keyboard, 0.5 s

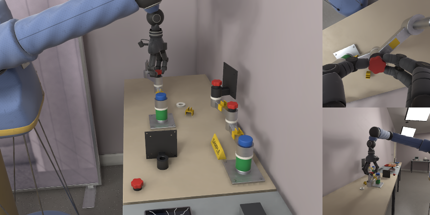R -35 547 1473, 0 100 -2, 36 2 93, 29, tips 0 -27 158, 15 24 160, -15 26 160. Base. Camera 712, -1 44 90, 100 3 0

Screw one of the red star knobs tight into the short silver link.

> a1 r1 w1 e46 l1 x15
